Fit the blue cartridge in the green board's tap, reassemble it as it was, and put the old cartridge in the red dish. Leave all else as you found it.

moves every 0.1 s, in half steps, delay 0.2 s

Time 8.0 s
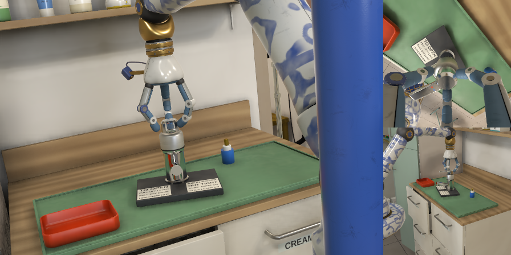C515 R480562495501600501582499558044t500465645i524514644m476514644e522492425

Rt500511501
Rt500503499i493496498m507496498
Rt500512494i478488491m522488491
Rt500522487i466480480m534481480
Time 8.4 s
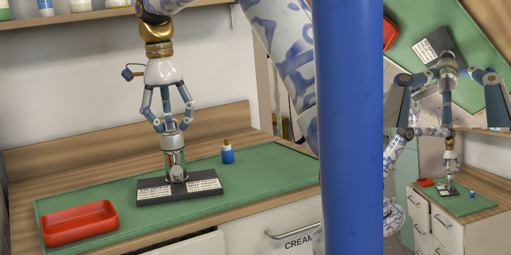C515 R480562495501600500582499558043t500475647i527516646m472516646e522492425

Rt500529483i463479473m536479474
Rm534481475
R501496498i465481474m534481475
R501488498
R501478498
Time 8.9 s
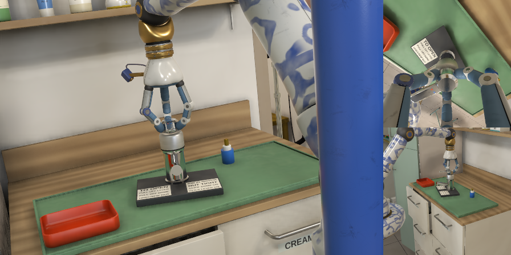C515 R480563495501600501582499558030t500477644i521510644m480511644e522492425

R501466498
R501468498
R500482500
R500494500
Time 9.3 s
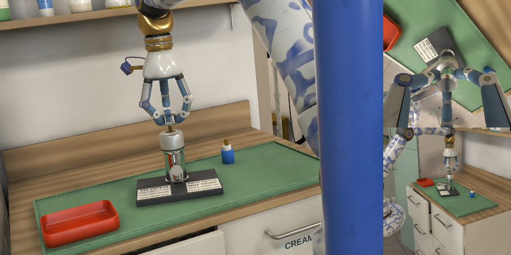C515 R480558495501600501582499558030t500478644i521511644m480511644e522491425

hold
hold
R519492508
R543488517
R572496528t500527484m534480474
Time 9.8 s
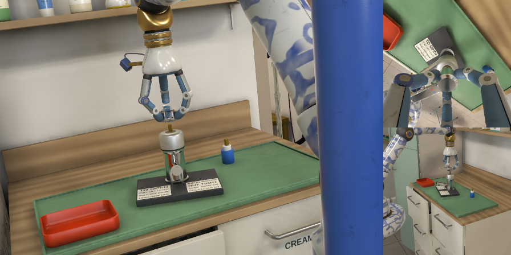C515 R480557495501600501582499558030t500478644i521511644m480511644e522491425

R592512536
R601526541
R602532542
R599542540
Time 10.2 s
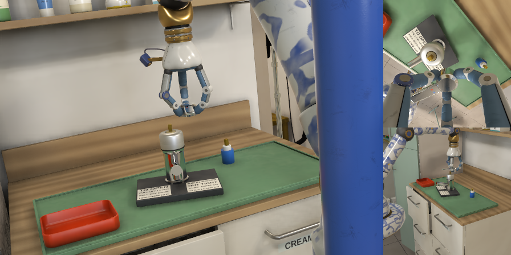C515 R493557500501600500582499558030t500478644i521511644m480511644e527490426

R595550539
R589562537
R580574532
R565588525503500500500e531522528
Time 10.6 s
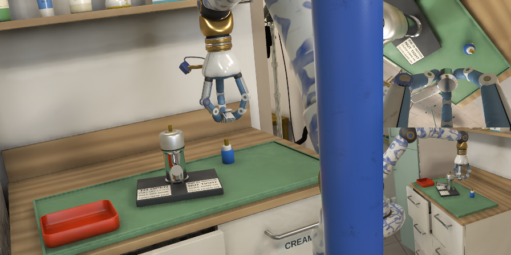C515 R514565508501600500582499558030t500478644i520511644m480511644e534492430

R552596519e526524529
R531586512
R515574507
R506556502500500500500
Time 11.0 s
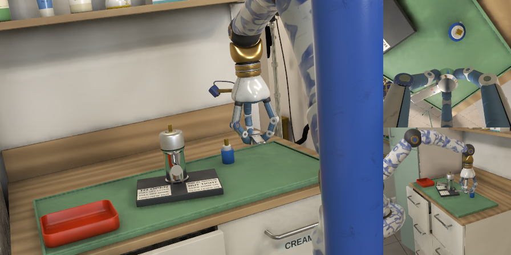C515 R529583514501600501582499558030t500478644i520511644m480511644e540497436

R503538500t500521490i472485483m527483483
R500520500t500507497i490494496m510494496
Rt500499500i500500501m500500501
Rt500499500i501500500m499501500
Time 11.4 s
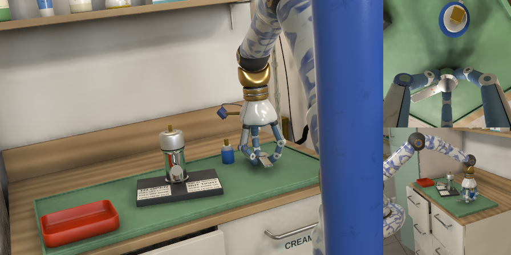C515 R531596515501600500581499558030t500477644i520511644m479511644e541501440

R498506499t500499500i501501500m499501500
Rt500498500i501501500m499501500
Ri501501500
Ri502501500m499501500
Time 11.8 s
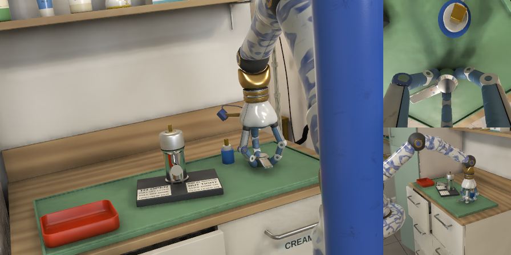C515 R531596515501600501581499558034t500475644i522512645m477512644e541501440

Rt500498500
Rm498501500
hold
Rt500498501m498501501
hold
R500498500t500494501i505503501m495502501
R500480500t500484502i513508502m487507502
R498454499t500481503i515509503m484510503
R493426496500498500500t500489502i509506502m490507502
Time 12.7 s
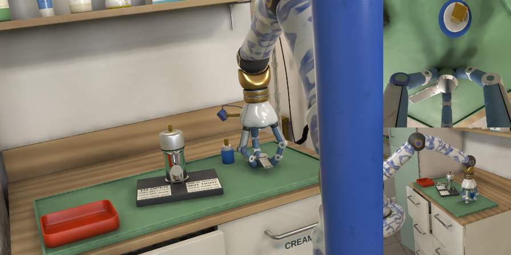C515 R531596515501600501581499558041t500471644i525513644m475513644e541501440

R485410493500496500500t500498501i503502501m497503501
R469404488500496500500t500502500m501500500
R454408480500496500500i499500500
R438420475500496500500
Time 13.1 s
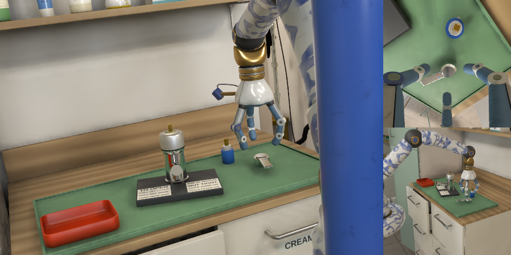C515 R529580514501600501580499559068t500458647i536520647m463521647e540497436

R424434469498496499500
R414446466497496500500
R410454465497496500500
R407462463500496500500
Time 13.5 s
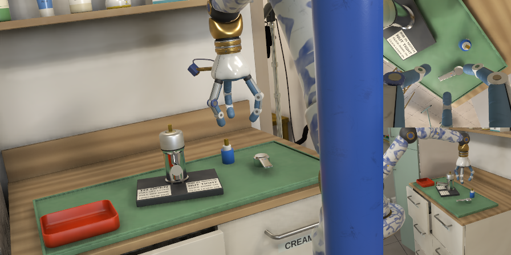C515 R515565508501600501579498561066t500459647i536520647m464521647e536492430

R405470461500496500500
R404476460
R407484463499498502500
R423512468
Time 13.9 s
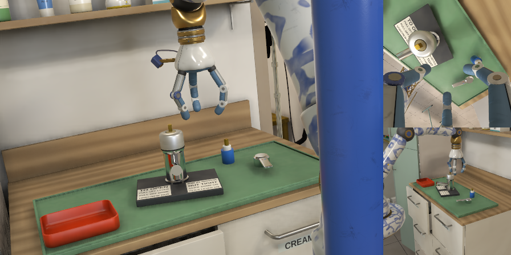C515 R495557501501600501577498564066t500459647i536520647m464521647e529490426

R444542477500498500500e483508505
R470560489
R491560498
R500548500
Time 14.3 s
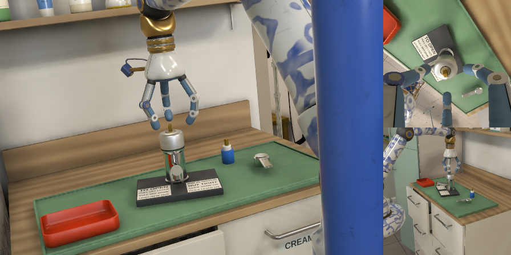C515 R480561495501600501576498565066t500459647i536520647m464521647e523491425

R500534500
R500518500
hold
hold
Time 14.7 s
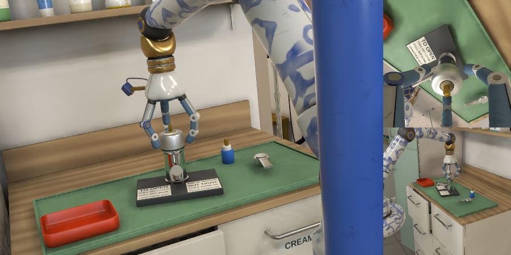C515 R480571495501600501576499565066t500459647i536520647m464521647e522493427

hold
R500500500t500505500i495497500m504497500
R502502501t500508500i493496500m507496500
Rt500512500i489494500m511494500
Rt500504499i495497499m505497499
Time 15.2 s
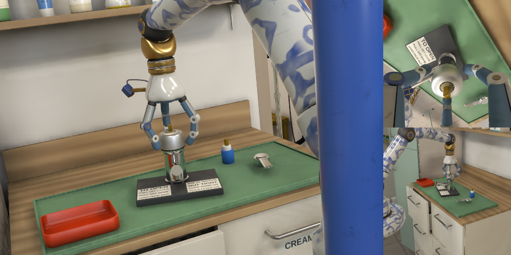C515 R480571495501600501576499565062t500461647i534519647m466520647e522493427

Rt500514495i482490493m518490493
Rt500526488i469482482m531482482
Rt500534483i461477473m539477474
R501496498m538478474
